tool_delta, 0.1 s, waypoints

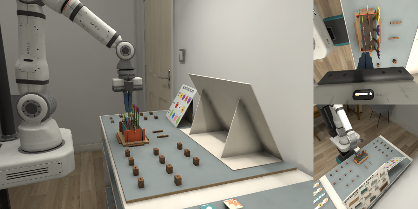R -115 207 894, 1 100 1, 95 -1 30, 1. Camera 359, 0 21 98, 100 1 0

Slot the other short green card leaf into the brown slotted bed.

R500500501501499500499
